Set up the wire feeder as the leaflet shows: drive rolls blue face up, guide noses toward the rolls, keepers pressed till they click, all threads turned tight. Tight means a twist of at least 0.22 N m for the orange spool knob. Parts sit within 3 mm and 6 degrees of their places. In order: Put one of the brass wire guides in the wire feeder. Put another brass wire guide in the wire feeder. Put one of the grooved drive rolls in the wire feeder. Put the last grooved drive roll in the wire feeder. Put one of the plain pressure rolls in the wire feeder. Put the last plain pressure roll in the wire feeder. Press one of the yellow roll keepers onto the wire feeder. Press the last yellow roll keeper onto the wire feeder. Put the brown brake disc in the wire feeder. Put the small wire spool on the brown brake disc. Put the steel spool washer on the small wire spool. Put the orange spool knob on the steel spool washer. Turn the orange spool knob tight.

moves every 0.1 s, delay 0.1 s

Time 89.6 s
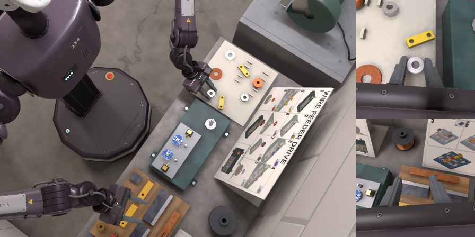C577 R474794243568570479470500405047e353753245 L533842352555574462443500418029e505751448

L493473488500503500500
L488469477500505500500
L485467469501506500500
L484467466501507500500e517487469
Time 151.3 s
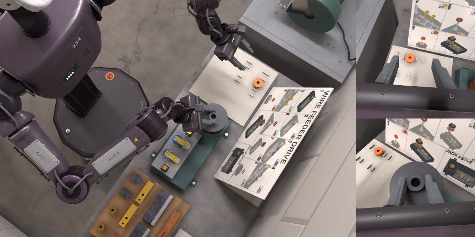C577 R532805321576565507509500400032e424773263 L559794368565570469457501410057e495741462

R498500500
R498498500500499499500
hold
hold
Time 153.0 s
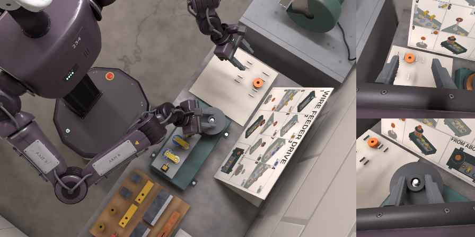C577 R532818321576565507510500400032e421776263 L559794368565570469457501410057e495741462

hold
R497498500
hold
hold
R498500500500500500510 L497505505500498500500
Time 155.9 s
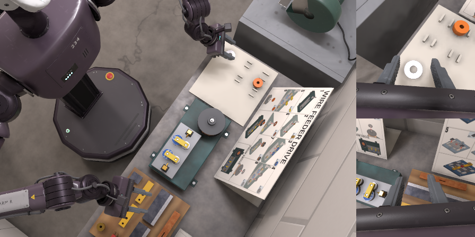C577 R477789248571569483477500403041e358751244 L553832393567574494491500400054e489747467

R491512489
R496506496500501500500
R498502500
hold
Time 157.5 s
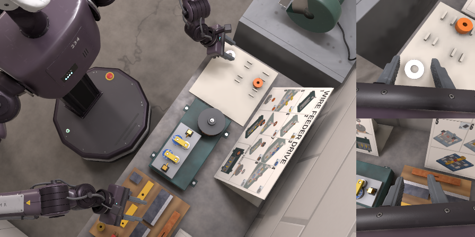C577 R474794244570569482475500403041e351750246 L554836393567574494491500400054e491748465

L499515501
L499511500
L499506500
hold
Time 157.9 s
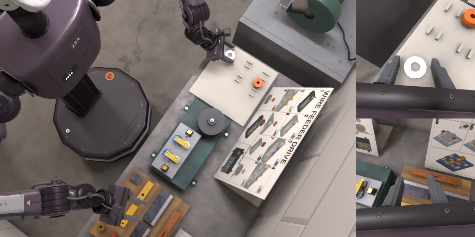C577 R474794244570569482475500403041e351750246 L554842393567574494492500400054e493748464

L498500501500500500475
hold
hold
hold
hold
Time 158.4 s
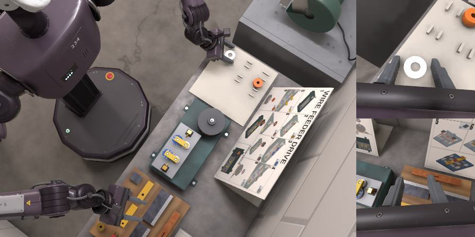C577 R474794244570569482475500403041e351750246 L554842393568573494492500400050e493748464

hold
hold
hold
L500491499
L499482496500501500500
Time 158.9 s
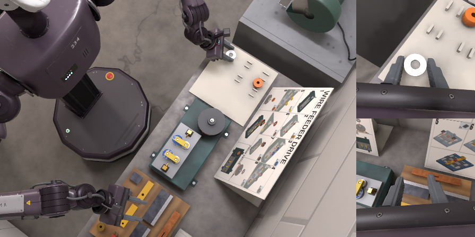C577 R474794244570569482475500403041e351750246 L554842393567574494492500400040e493748464

L495477483500505500500
L490475469500509500500
L488475460500511500500
L487476456500512500500
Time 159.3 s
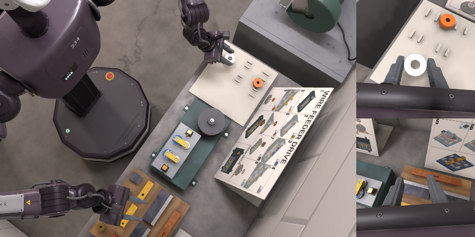C577 R474794244570569482475500403041e351750246 L551832383566574488482500402040e493747464

L487477454500513500500
L486478454500513500500e522491475
L485479454500513500500
L485480453500513500500
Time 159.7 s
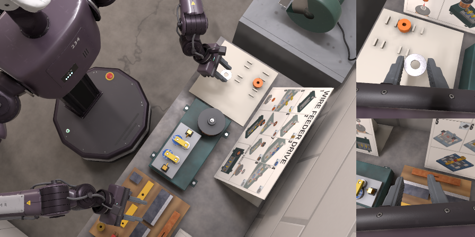C577 R474794244570569482475500403041e351750246 L545822363563574475463500407040e501745455

L485483453500513500500
L485484452500512500500
L485485452500512500500
L485486452499513500500e515491465
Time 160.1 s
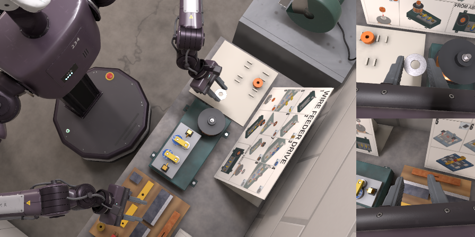C577 R474794244570569482475500403041e351750246 L539815341557574464446500416040e509742441

L485488455499512500500
L487490461500511500500
L490497473500508500500
L494502485499504500500
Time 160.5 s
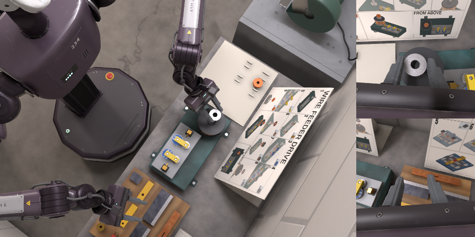C577 R474794243570569482475500403041e351750246 L533811322549574454432501427040e514738427

L497502495499502500500
L499500500
hold
hold
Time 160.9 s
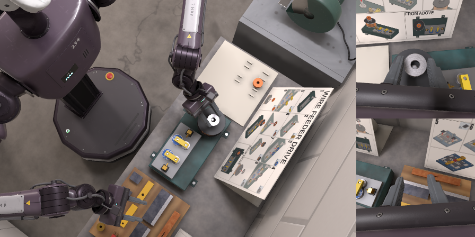C577 R474794244570569482475500403041e351750246 L532812320548574453430500429040e515739424

hold
hold
L500499502
hold
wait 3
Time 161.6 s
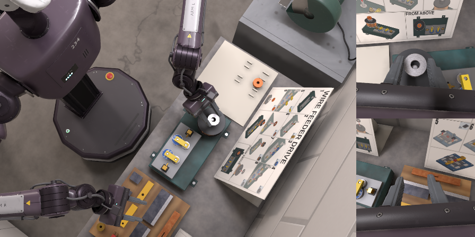C577 R474794243570569482475500403041e351750246 L532812320548574453430500429040e515739424

L498500502
L497501503501500500500
L498502503
L499503501
L499504501
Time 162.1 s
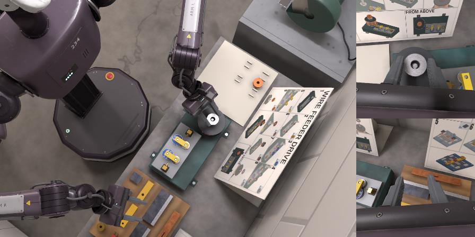C577 R474794243570569482475500403041e351750246 L532813320548574453430501429040e515739424

L499504501
L500504501
L500505501
L499505501
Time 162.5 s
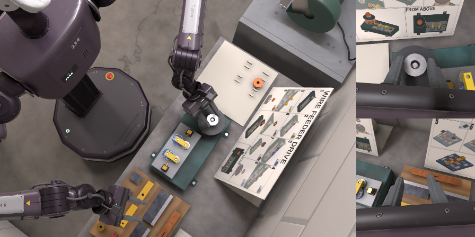C577 R474794243570569482475500403041e351750246 L532815320548574454430501428040e515740424

L499504501
L499504501
L499503501
L500502501
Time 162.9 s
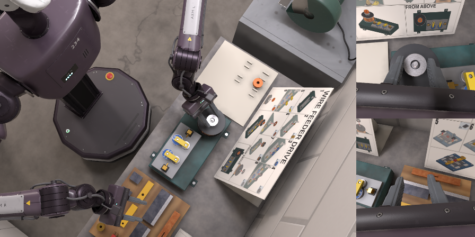C577 R474794243570569482475500403041e351750246 L531817320548574454430501429040e515741424

hold
hold
L500500501500500500500
hold
hold
hold
L499499501
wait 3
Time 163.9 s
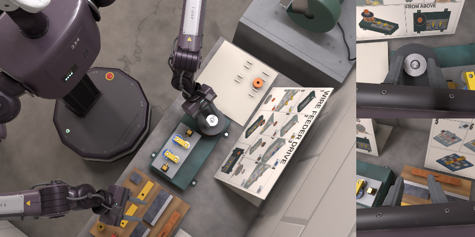C577 R474794243570569482475500403041e351750246 L531817320549574454430501428040e515741424

L500499501500500500510
L500499501500500500508
hold
hold
L499497501
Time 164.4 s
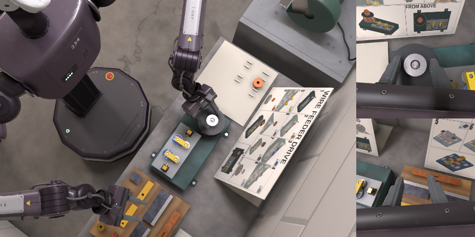C577 R474794243570569482475500403041e351750246 L532817320548574454430501429050e515741423

L499490501
L502482503500498502500
L510476510500494505500
L517473517501489507500
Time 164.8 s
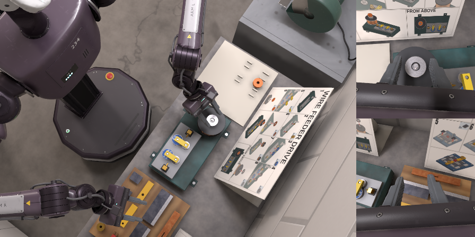C577 R474794243570569482475500403041e351750246 L532811321548575455432499427048e515740424

L522475522502486509500
L524480523502485510503
L525485524502485510500
L526487525502485510500
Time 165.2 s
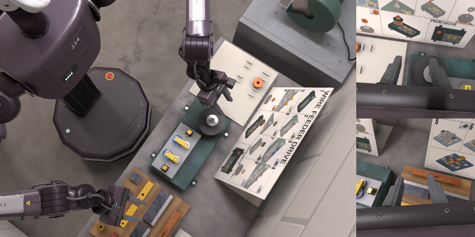C577 R474794243570569482475500403041e351750246 L543802330545583466449493414048e514735427

L527491526502484510500e499492499
L527495525502484510500
L526500525502485510500
L525504525502485510500e501496493
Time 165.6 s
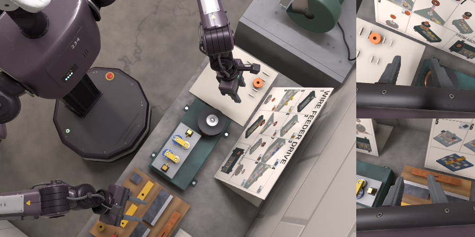C577 R474794244570569482475500403041e351750246 L555799341538590479473489404051e513732428

L524510524502485510500e501493490
L521514521502485510500e502493486
L519519519502485510500e503494481
L517523518502484509500e503496479
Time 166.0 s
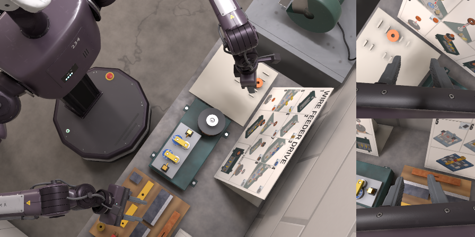C577 R474794244570569482475500403041e351750246 L565804351526596489497489401051e514730425

L515527517502484509500e504504478
L514529515502485510500
L513532515502485510500
L512532514501485509500
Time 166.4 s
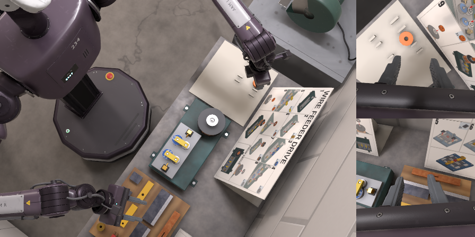C577 R474794244570569482475500403041e351750246 L573817358513599497523494403051e515731416

L510529513501487508500
L508525511501489507500
L504521507501493504500
L501517503
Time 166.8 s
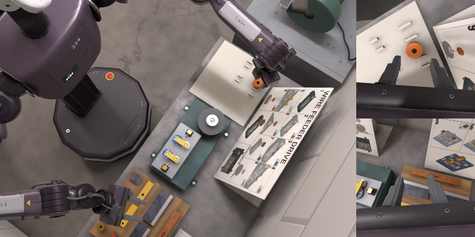C577 R474794244570569482475500403041e351750246 L577830363501600500541500409051e516740404

L500509502500499500500
hold
L498499501500500500500
L498499501
hold
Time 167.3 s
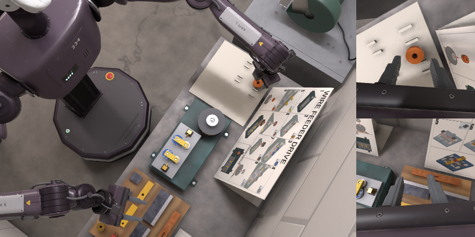C577 R474794244570569482475500403041e351750246 L578833363500600500542500409051e516743401

L498501501
L498507501
L497513502
L497516502
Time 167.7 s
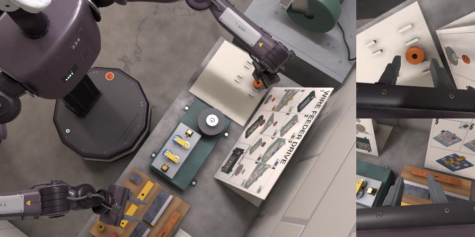C577 R474794243570569482475500403041e351750246 L578835363500600501542501409051e516744400

L498516502
L499514501
L498511501
L498506501
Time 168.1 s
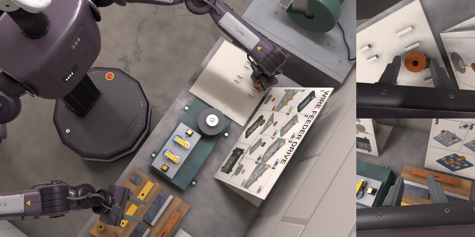C577 R474794244570569482475500403041e351750246 L578842363500600501542501409051e516748399

L498501501
hold
L498499501499500500474
hold
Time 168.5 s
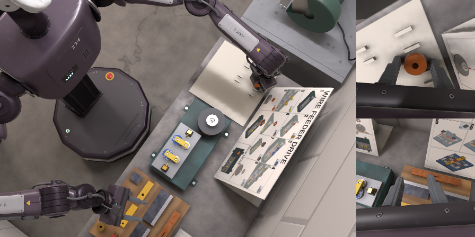C577 R474794244570569482475500403041e351750246 L577843363500600501542501409051e516749399

L498499501500500500500
L498499501
hold
hold
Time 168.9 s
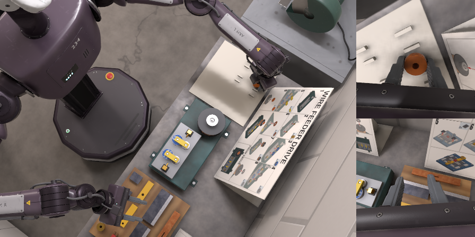C577 R474794244570569482475500403041e351750246 L577843363500600500542500409037e516749399

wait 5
L497499501
hold
hold
L498497501
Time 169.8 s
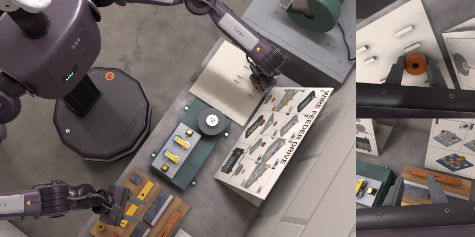C577 R474794244570569482475500403041e351750246 L577843363500600500542500409037e516749400

L498490501
L496481499500499500500
L489471493500494500500
L481465487500489500500
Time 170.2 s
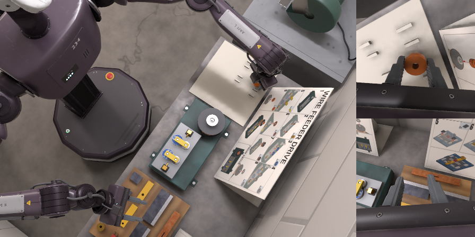C577 R474794243570569482475500403041e351750246 L576838362500600500544500410037e516747401

L476461482500486500500e499474505
L474461479500484501500e497468498
L473461478500484501500e496470494
L472462477500484501500e494471493
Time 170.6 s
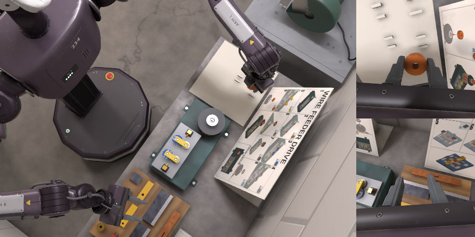C577 R474794244570569482475500403041e351750246 L566821354500600500563500422037e516735406

L471466476500483500500e493472490
L469471475500482500500e493476487
L467479473500482501500e493481484
L465487471500483501500e494487482
